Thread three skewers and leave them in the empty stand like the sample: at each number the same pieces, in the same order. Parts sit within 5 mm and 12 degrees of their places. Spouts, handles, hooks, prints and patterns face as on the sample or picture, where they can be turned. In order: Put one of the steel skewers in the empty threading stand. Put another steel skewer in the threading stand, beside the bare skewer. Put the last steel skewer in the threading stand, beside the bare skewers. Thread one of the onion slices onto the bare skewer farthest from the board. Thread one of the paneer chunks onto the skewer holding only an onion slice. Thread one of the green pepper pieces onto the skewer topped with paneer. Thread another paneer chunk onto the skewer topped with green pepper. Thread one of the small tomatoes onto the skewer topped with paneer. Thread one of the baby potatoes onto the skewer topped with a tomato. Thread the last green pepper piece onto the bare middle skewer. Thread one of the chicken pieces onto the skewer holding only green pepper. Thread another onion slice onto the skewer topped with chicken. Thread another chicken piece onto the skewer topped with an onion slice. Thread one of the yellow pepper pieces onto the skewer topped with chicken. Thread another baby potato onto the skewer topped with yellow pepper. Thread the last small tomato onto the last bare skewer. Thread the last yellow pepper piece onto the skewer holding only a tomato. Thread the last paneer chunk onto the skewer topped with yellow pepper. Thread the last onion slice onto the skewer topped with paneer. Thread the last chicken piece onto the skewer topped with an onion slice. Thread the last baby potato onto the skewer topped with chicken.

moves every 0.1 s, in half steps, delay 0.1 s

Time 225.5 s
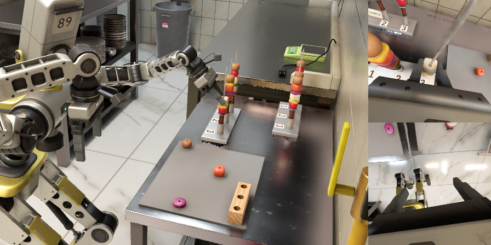C528 R447638475500600500487500401110e384599444 L544666612568570480471500404032e458664663

hold
L496498502
L473500508
L445500514
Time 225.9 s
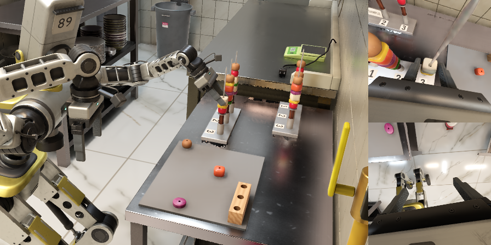C528 R447638475500600500487500401110e384599444 L543667612568571480471500404044e458664663

L421502505
L412506486500502500500
L429514447
L453520412500502500500
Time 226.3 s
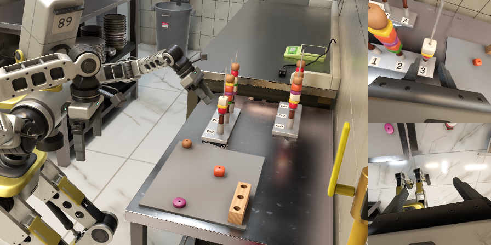C528 R447638475500600500487500401110e384599444 L529667613568571480471500404044e448662671

L473522392499504501500
L478520389499504501506
L481520389
L484522389500502500500
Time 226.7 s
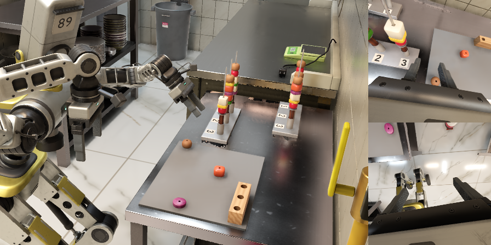C528 R447638475500600500487500401110e384598444 L521671592567571478469500405049e457667662

L484522389
L482522390500504500500
L482520390
L482520390
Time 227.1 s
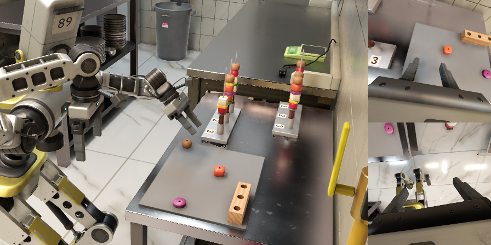C528 R447638475500600500487500401110e384598444 L517676569567571477467500405050e470672644

L481520389500504500500e536490413
L481520389e533470421
L481520392e527470419
L481522392500504500500e521470413
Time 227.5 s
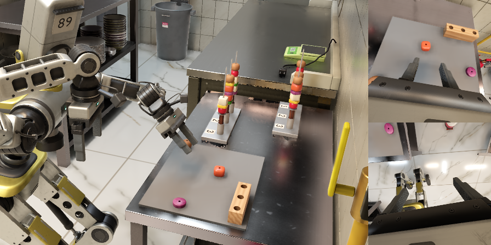C528 R447638475500600500487500401110e384598444 L513680545566571476466500406050e477670624

L482522390e514472409
L482520390e506480406
L483518393500502500500e499480408
L484518400499504501500e493478414
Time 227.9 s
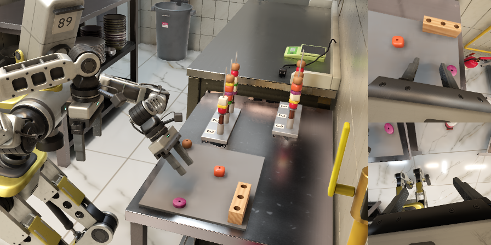C528 R447638475500600500487500401110e384598444 L509685522566571475464501407050e480664605

L486516418e489486430
L490512441
L493506469
hold
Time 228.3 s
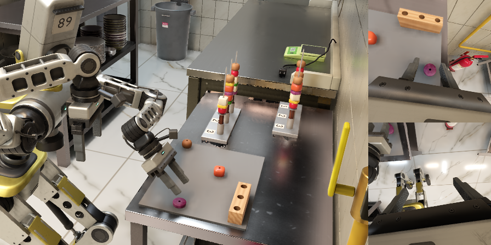C528 R447638475500600500487500401110e384598444 L506688504565571474463500407050e478661589

L500500500
hold
L500502500
L500516500
L501532501
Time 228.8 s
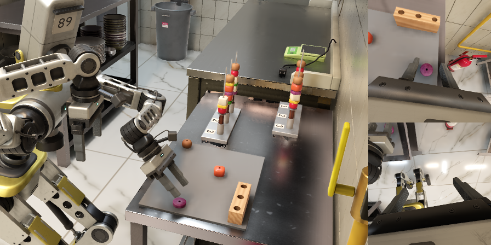C528 R447638475500600500487500401110e384598444 L505688503565571474463500407050e478662588

L501544501
L500544500e499512507
L500536500e502498504
L500522500e503490503
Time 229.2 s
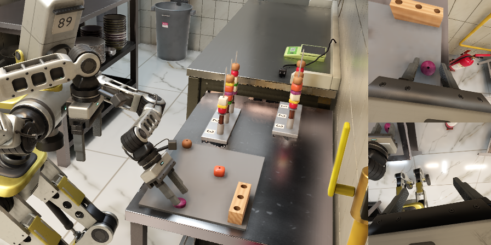C528 R447638475500600500487500401110e384598444 L505697503565571474463500407050e477665589

L499512501
hold
L500500500
L500498500500500500497
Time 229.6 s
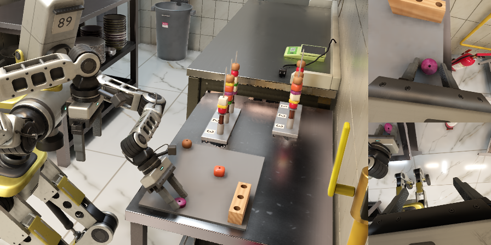C528 R447638475500600500487500401110e384598444 L505700503565571474463500407050e478664589

hold
hold
L500500500501500499497
hold
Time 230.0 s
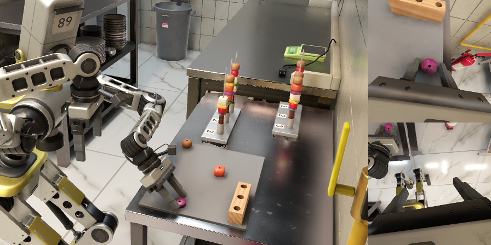C528 R447638475500600500487500401110e384598444 L505700503565571474463500407044e478664589

L500500500500500500497
hold
L500500500500500500497
hold
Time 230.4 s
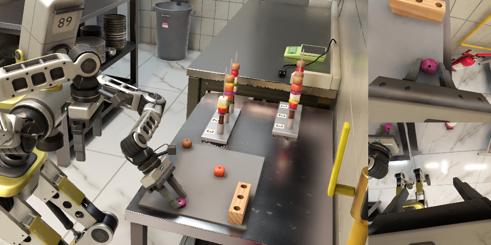C528 R447638475500600500487500401110e384598444 L505700503566571474463500407039e478664589

L500500500500500500497
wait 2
L500496500
L500474500500500500497
L501446501
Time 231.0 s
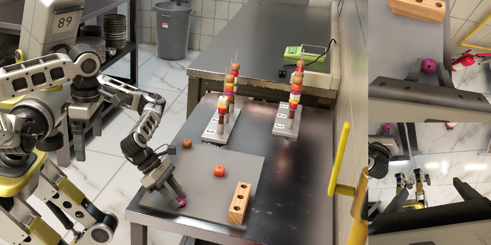C528 R447638475500600500487500401110e384598444 L505699503566571474463500407038e478664589

L502420513
L505408532
L509412558500498500500
L512424577
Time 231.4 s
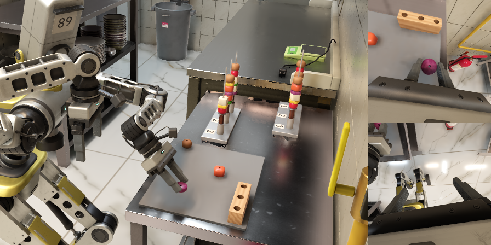C528 R447638474500600500487500401110e384598444 L506684506566571474463500407037e480656591

L517436590500498500500
L519444597500498500500
L517450601500496500500
L516450600
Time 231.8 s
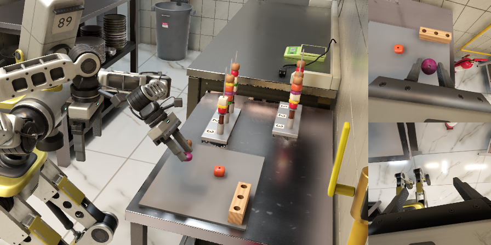C528 R447638475500600500487500401110e384598444 L509670524566571474464500407037e482650607

L516450600
L517450599501498501500
L519450600501496501500
L517450599500496500500
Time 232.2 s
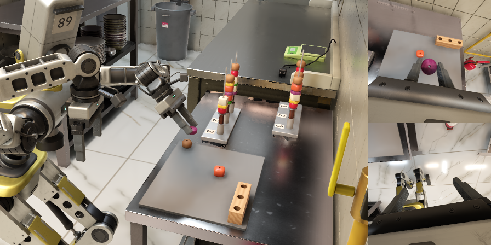C528 R447638475500600500487500401110e384598444 L513659546566571475465500406037e481647626

L516450600
L516450600500496500500
L517450601
L519450600
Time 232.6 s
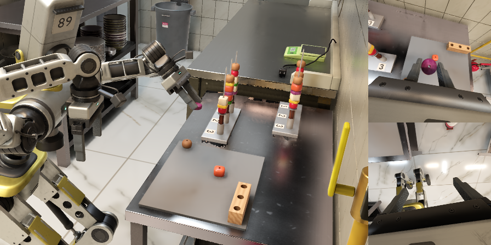C528 R447638475500600500487500401110e384598444 L517648567567571477468500405037e475644643

L519450600500498500500
L521450600500496500500
L527454600
L531458598
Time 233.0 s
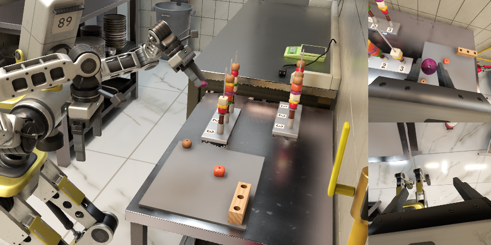C528 R447638475500600500487500401110e384598444 L521637589567570478469499405037e466642655

L538462594500498500500
L545466586
L542478569501498499500
L535488550
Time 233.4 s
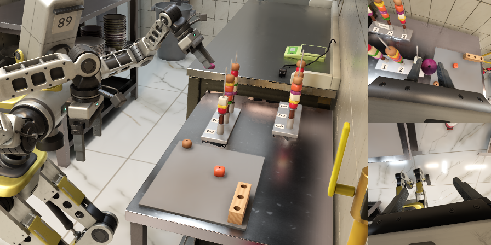C528 R447638475500600500487500401110e384598444 L529629608567571478470499405037e461641661

L521494525
L507498507
L500500500
hold
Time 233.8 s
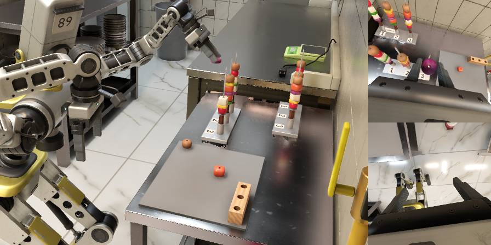C528 R447638475500600500487500401110e384598444 L534627615568570479471500404037e461640662

L504500498500498500496
L528502491
L552504483
L549508483
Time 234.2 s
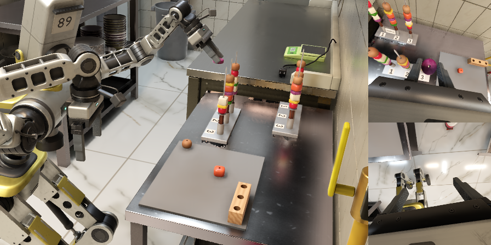C528 R447638475500600500487500401110e384598444 L536627615568570480471500404037e462640661

L531508491500500500506
L514510497
L504514498
L500518500
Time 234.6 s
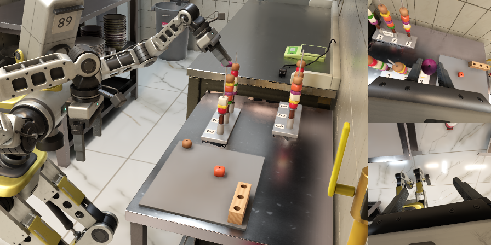C528 R447638475500600500487500401110e384598444 L543629612568571480471500404037e465640656

L501522501
L501526501
L500532500
L501528501
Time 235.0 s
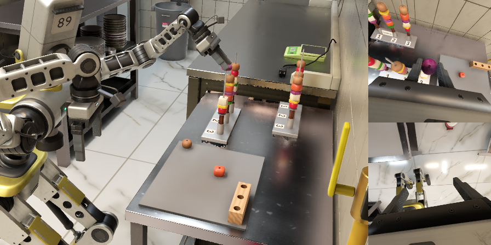C528 R447638474500600500487500401110e384598444 L543633612569570479471500404036e464642658

hold
hold
hold
L501532499
L501556499
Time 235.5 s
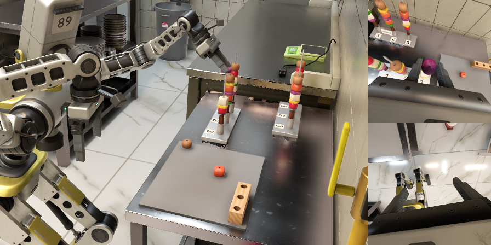C528 R447638474500600500487500401110e384598444 L543635612569570479471500404036e464643659

L501578501
L501588501
L501594501e477528522
L501592501
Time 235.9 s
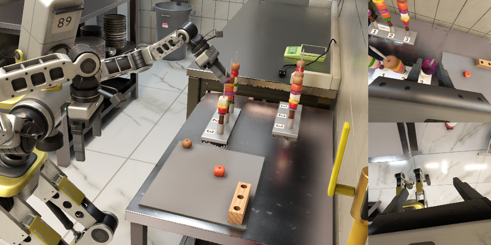C528 R447638474500600500487500401110e384598444 L544647612569569479471500404036e460649662

L500574500
L500554500
L500532500
hold
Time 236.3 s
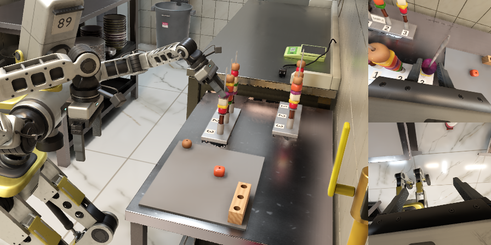C528 R447638474500600500487500401110e384599444 L544660612569570479471500404036e457653666

hold
hold
L500508500
L500502500502500504515
hold
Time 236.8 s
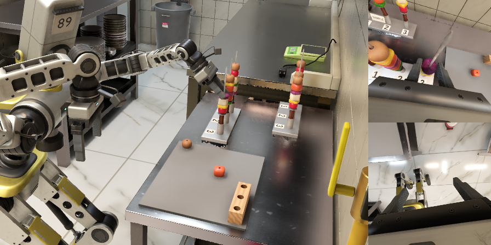C528 R447638475500600500487500401110e384599444 L543660612569570480471500404037e456653666

hold
hold
hold
hold
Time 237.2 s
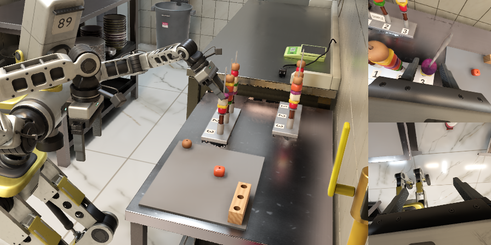C528 R447638475500600500487500401110e384599444 L543661612568571480471500404051e457653665

L496498502
L473498508
L447500513
L427506505
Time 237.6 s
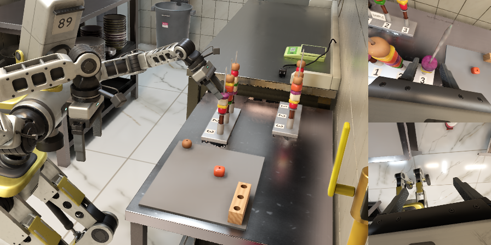C528 R447638474500600500487500401110e384599444 L540661613568571480471500404051e456653667

L423514485
L450526451500498500500
L486534418499494501496
L510540399499494501500
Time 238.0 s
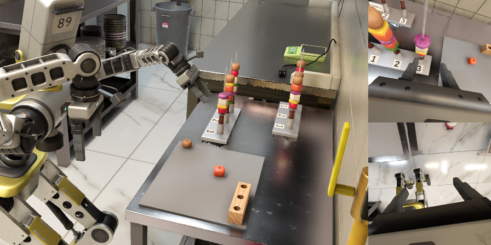C528 R447638475500600500487500401110e384599444 L527664607568570481473500404051e449653672

L518538399500494500500
L520538400500494500500
L520538400500494500500
L518538399500494500500e558512418
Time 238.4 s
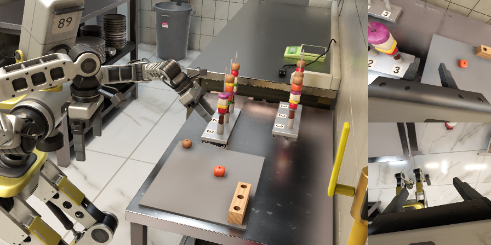C528 R447638475500600500487500401110e384599444 L531673586569571484477500403047e463659658

L518536399500494500500e551512416
L518534399500494500500
L517536400500496500500
L518536405500496500500
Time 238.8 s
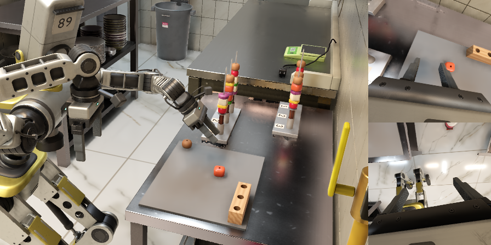C528 R447638475500600500487500401110e384599444 L534680564569571487482500402047e475662639

L517534412499496499500
L513528427
L508520447
L505510472500500500500
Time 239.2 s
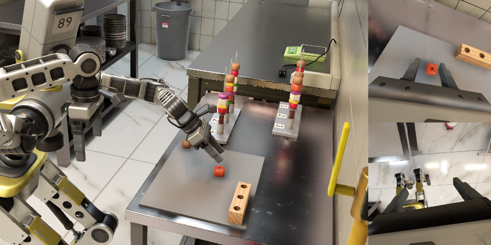C528 R447638474500600500487500401110e384598444 L537687547570571489484500401047e479665622

hold
hold
hold
L500516500500496500500
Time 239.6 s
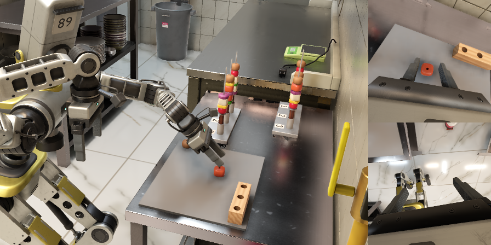C528 R447638475500600500487500401110e384599444 L538688544570571489484500401047e480665618

L501534499500492500500
L501544499
L500544500
L499534501
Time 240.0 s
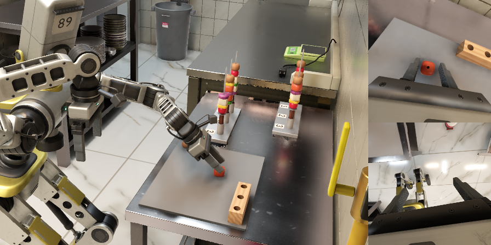C528 R447638475500600500487500401110e384599444 L538695544570571491488500401047e479668617

L499524501
L500512500
hold
hold
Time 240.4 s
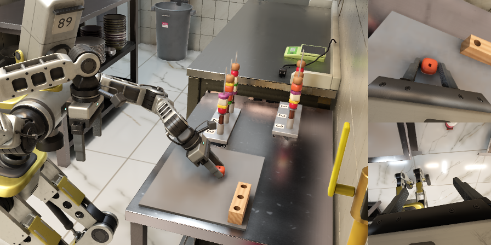C528 R447638475500600500487500401110e384599444 L538699544570571491488500401047e478670617

L500500500500498500496
hold
L500500500500500500496
hold
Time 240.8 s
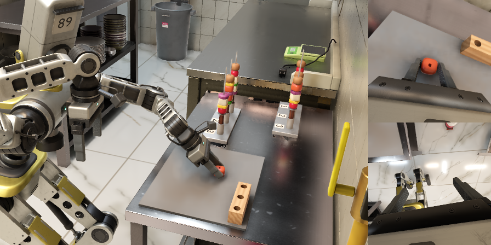C528 R447638475500600500487500401110e384599444 L538699544570571492488500401040e478670617

L500500500500500500496
hold
L500500500500500500496
hold
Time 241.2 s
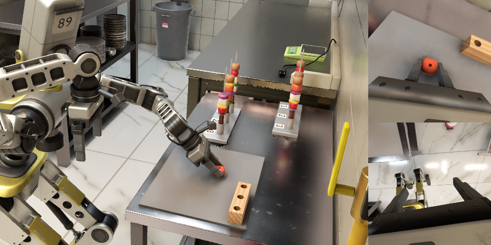C528 R447638475500600500487500401110e384599444 L538699544570571492488500401035e478670617

L500494500500500500496
L500472500
L499444501500500500496
L498418511500502500500
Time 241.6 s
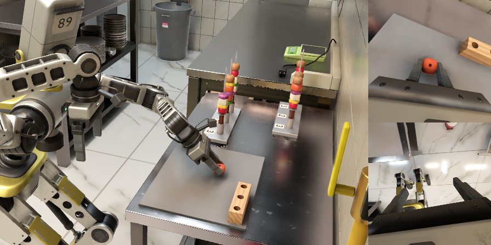C528 R447638475500600500487500401110e384599444 L538695544570571492488500401033e479669617

L495404526500504500506
L490404548500504500500
L486412564500504500500
L484420578500506500500
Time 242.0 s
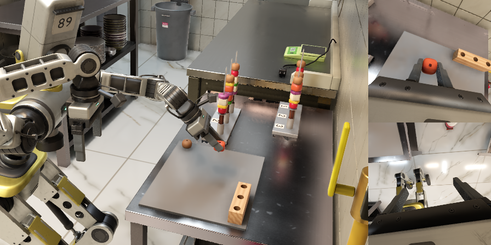C528 R447638474500600500487500401110e384599444 L536676552570571490486500401033e480661622

L483428585500506500500
L481432587500506500500
L481432587501506501500
L481430587501506501500
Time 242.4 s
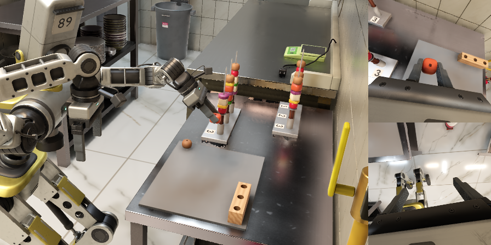C528 R447638475500600500487500401110e384599444 L533660569570570486481500402033e477655637

L481430587500506500500
L483432588500506500500
L484432587500506500500
L489432588500506500500
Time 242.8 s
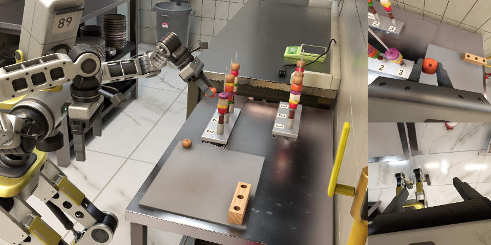C528 R447638475500600500487500401110e384599444 L529645588569571483476500403033e470649651

L494432588500506500500
L506438588500506500500
L517444582
L526460566500502500500
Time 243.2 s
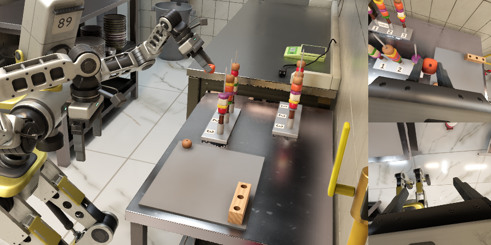C528 R447638475500600500487500401110e384599444 L529632607568571480472500404033e463644659

L531474546
L522488523
hold
hold
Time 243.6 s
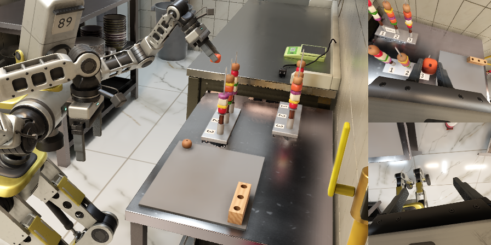C528 R447638475500600500487500401110e384599444 L534627615568571479471500404033e462642660

hold
L529502492500500500504
L556504484
L553508481
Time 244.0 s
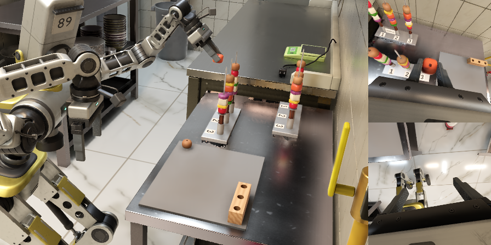C528 R447638475500600500487500401110e384599444 L538627614568571479471500404033e463642659

L532508489
L514510497
L504514498
L500518500
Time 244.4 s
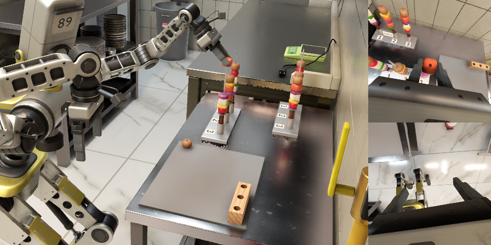C528 R447638475500600500487500401110e384599444 L544629612568570479471500404033e467641655

L500522500
L501528501
L503538500
L504536501
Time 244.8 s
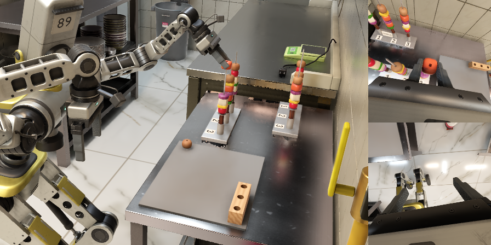C528 R447638474500600500487500401110e384598444 L544631612569569479471500404033e466644656

hold
L504530501503500508500
hold
L504528501503500508492
L504516501
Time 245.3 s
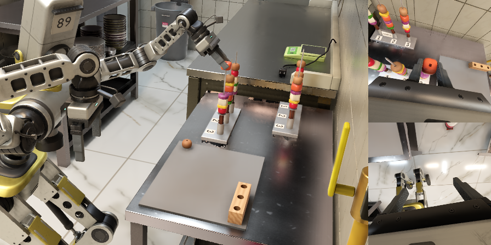C528 R447638474500600500487500401110e384599444 L543632612570568479471500404032e465645657

L503504500503500508511
L503502497
L501496499
hold
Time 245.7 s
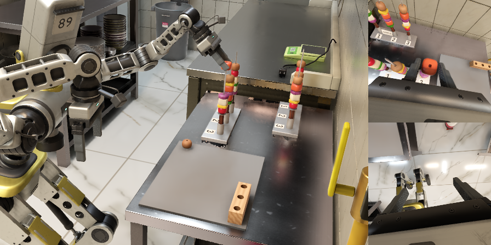C528 R447638475500600500487500401110e384599444 L544632612568571480471500404043e466644656

L500496500500500497500
L500482500495504485500
L500468500491506472500
L501466501488506466500
